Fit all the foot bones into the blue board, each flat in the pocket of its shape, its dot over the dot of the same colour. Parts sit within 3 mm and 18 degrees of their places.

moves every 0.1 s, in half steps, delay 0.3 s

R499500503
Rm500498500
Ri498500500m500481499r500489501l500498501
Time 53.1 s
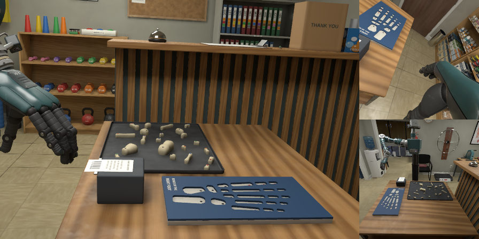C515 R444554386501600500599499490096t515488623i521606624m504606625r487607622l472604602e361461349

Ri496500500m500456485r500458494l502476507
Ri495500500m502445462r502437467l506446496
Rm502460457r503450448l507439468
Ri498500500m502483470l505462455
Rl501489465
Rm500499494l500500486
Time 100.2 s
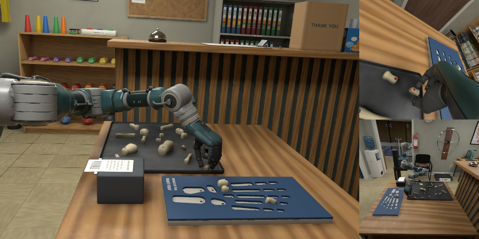C515 R525600490499600500596501471006t515532624i515562625m507544574r490540566l478539560e428565529

Rt501503499i501497499r500500499
Rt501505498i501494498m500500497r500500497l501500497
hold
R499498498t500507498i501493498m500500497r500500497
R499490498m500500497r500500497l500500498
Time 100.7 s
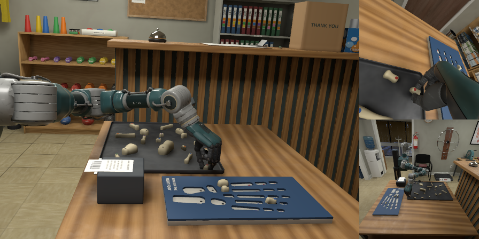C515 R525600490499600500596501471003t515534625i516560626m507544574r490540566l478539560e428565529

R499480498m500500497l500500498
R500466496500502500500
R506458493502506499500m500500497r500501498l500501498
R524450484504518498500
R543446474504530498500
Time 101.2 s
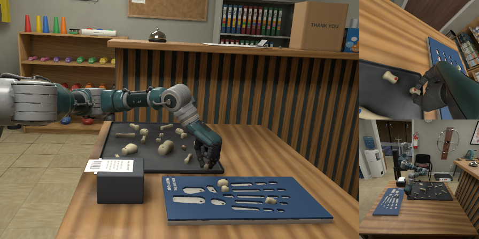C515 R525598490499600500596501470002t515534624i516559626m507544569r490540561l479539555e429563529

R569452461505546496500
R588466451509560494500
R599482445510568492500
R600492444507570491500
R599498445504568490500t502506498r500501499
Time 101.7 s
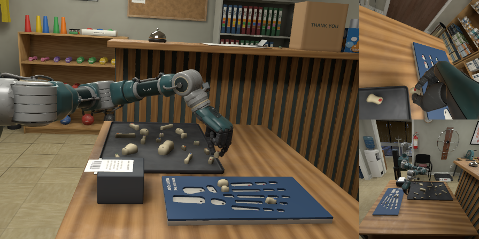C515 R537586485502600504584501446002t514534624i516559626m507544567r490541560l478540554e444557526

R594500449504564490500
R577514456504554490500
R556526467503542492500
R532534483502524495500
R514534492501510497500
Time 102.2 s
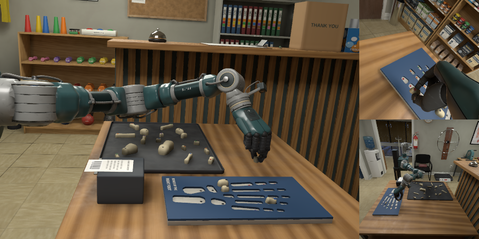C515 R563585471512599505539500408002t515534624i516559625m507544566r490542559l478540554e470559511

R501530497501504497500
R498522496
hold
hold
R497500499
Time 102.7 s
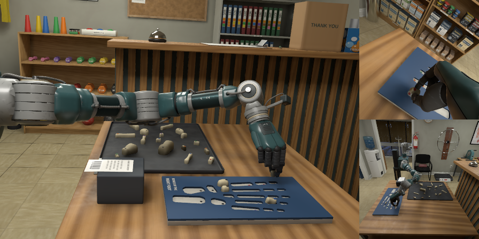C515 R570593468516599504524500403002t515534624i516559625m507544566r490542559l478540554e474562506

hold
hold
hold
R497502499
R496506500500502500500
R496510500
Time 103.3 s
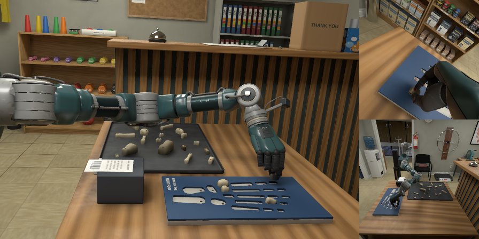C515 R570594468516599504524500403002t515534624i516559625m507544566r490542559l478540554e474562506

R497510497
R497506497
R495500498499500503500t500505499i500495499
R499500498497500519500t500502500i500498500
R506502498493500531500t500499500i500501500
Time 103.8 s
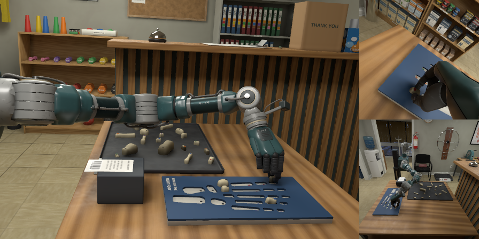C515 R569597468516599504523500403002t515534624i516559625m507544566r490542559l478540554e474563506

R506502498495500524500t500499500
Rt500498500i500502500
R496498500501500502500t500498500i500503500
hold
Rt501500500
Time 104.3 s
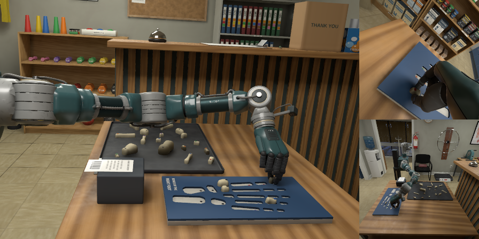C515 R570597468500600500523500403005t515532624i516560626m507544566r490542559l478540554e480560501

Ri499501500m500500502r500500501l500500501
Rt500499500r500500502l500499502
Rt500499500m500500502
Rm500500502r500500502l500500502
Rm500500502
Rr500499501
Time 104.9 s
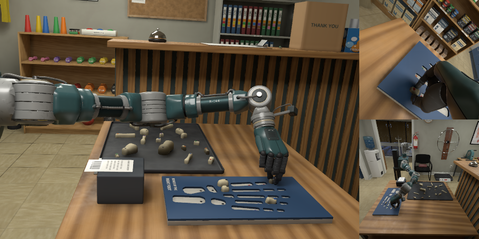C515 R569597468500600500523500403008t516530624i515563626m507544569r490542561l478539556e480560501

Rm500500501r500499501l501500501
Rm500500502r500499501
R498490496r500500502l500500501
R498480496t499500500m499500502l500500502
R496468495m499500502r500500502
R494460490500502500500t499501500i500499500r500500502e507480495
R489450468500508500500t500501500m500500502l500499501e510472492
R482448440502514499500e514478486
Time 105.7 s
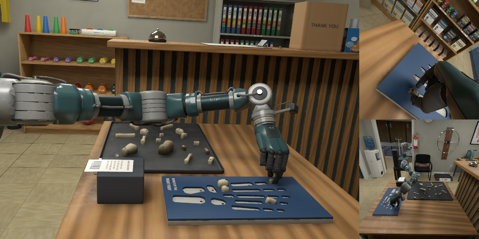C515 R569593468500600500523500403008t515531624i515563626m506544573r490541565l478540559e480559501

R473462407502520499500e514490481
R465486387500526500500
R468504394500524500500
R475516417500518500500r500499500
R484524450500512500500
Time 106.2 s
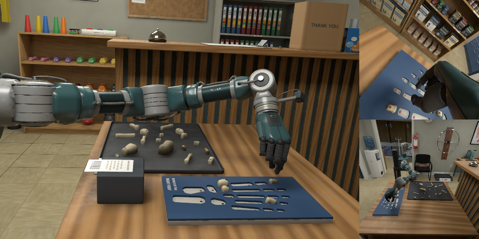C515 R564584450500600500509500400006t515531624i515562626m506544574r490541566l478539560e483555498

R490530476
R495528493
R497524499
R497512499
R497504499
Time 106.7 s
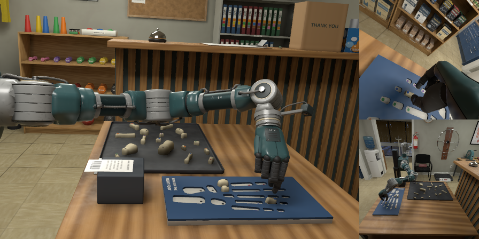C515 R561591438500600501500501400006t515531624i515562626m506544574r490540566l478539560e484558496

hold
hold
R497506499
R497512497501498502500
R497516497
R497518499t500503500i500496500
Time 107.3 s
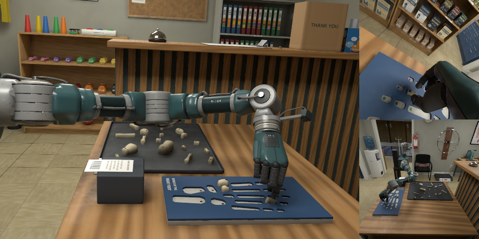C515 R561593438500600500500500400006t515531624i515562626m506544574r490540566l478539560e484558496

R497514499t500505500i501494500
R497510499i501493500
R497504499t500504500i501493500
Rt500502500i500496499
Rt501506498i501493497m500500498r500501498l501501498
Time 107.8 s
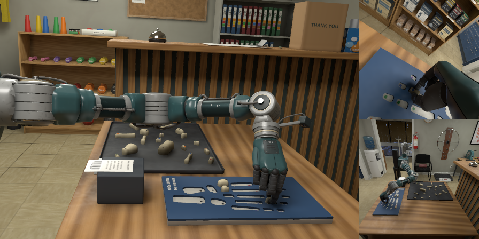C515 R561597438499600501500501400001t515535624i516558626m506544574r490540566l478539560e484560496

Ri501494497m500500497r500500497
Ri501496498m500500497l501500497
Ri501497498m500500497r500500497l500500498
hold
R501500502500490500500i500497498m500500497r500501498l500501498
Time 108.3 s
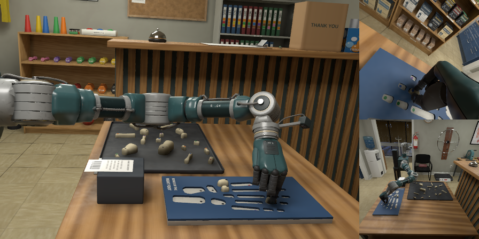C515 R561597438500600500500500400000t515534625i516554626m506544572r490540563l479539557e484560496

R501500502500484500500
R503500503500486500500i500497498m500500497r499501498l500501498
Rt500505499i500498499
R503502501t500502500i500499500m500500501r500500501l500499500
Rt500499500i500501500l500499501
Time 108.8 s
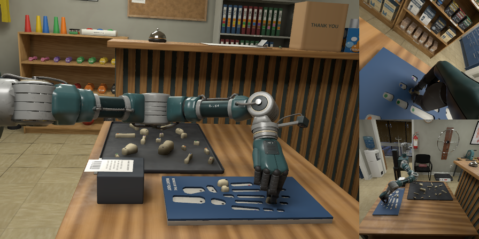C515 R561597438499600500508500400000t515534625i516554626m506544567r490541560l478541554e483560497

R501502502
Rt501498499i500502500
Rt501497500i500503501
Rt500495500i498511501m500500501l501500501
Rt500497500i498513499m500500503r500500502l501500502
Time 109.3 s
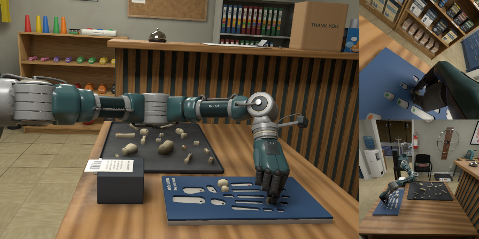C515 R562597438499600500509500400002t515532625i516555626m506544568r490541561l478540555e483560497

Rt499500500i498513498m500500504r500499503l501499502
Rt500503500i499508496m500499503r500499503l500499502
Rm500500502r500500502l500500502
Ri500496500m500500502r500500502l500500502
Rt500501500i501494502
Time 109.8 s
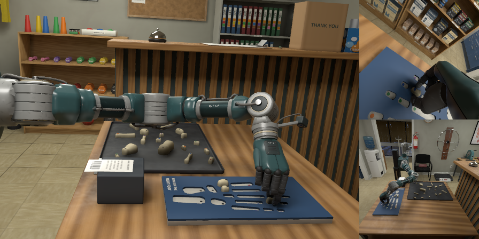C515 R562597439499600500509500400011t515530625i515568625m506543572r490540564l479539557e483560497

Ri501494501
hold
Ri500498500
hold
hold
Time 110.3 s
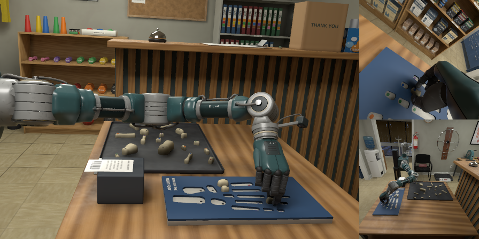C515 R562597438499600500509500400006t515532625i516562626m506543574r490540566l479539559e483560497

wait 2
R497500499502502499500
Rt500503500i500496500
Rt500505500i500494500
Rt500505500i501494500
Rt500505500i501493500
Rt500503499i501495499
Rt500506498i501492497m500500497r500500498l500501498
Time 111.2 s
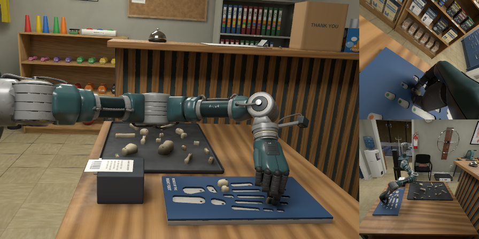C515 R562597438500600501508501400001t515535625i516558626m506543574r490540566l479539559e483560497

Ri501493497r500500497l501500497
R498500501t501507497i501495497m500500497l501500497
Rt501507498i501497498m500500497r500500497l500500498
Ri501495497m500500497r500500497l500501498
hold
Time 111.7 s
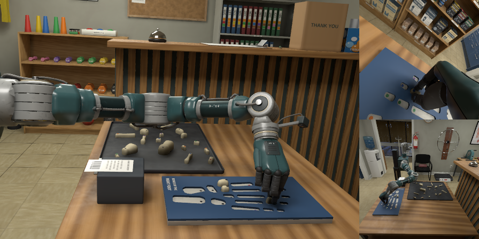C515 R562597438500600501508501400000t515534625i516555626m506543572r490540563l479539557e483560497

Rm500500497r499501498l500501498
hold
hold
R500498500
R502498499500498500500
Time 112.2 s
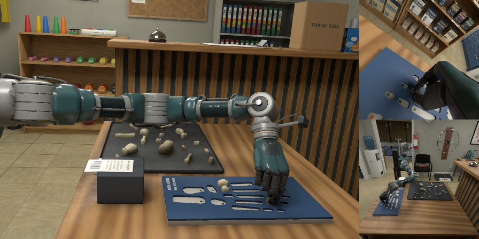C515 R562597438500600501508501400000t515536624i516557626m506544567r490541560l479540554e483560497

R503498501
Rt500503499i500497499
R500500500t501500500i500499500
Rt500499500i500501500
Rt500498500i500501500
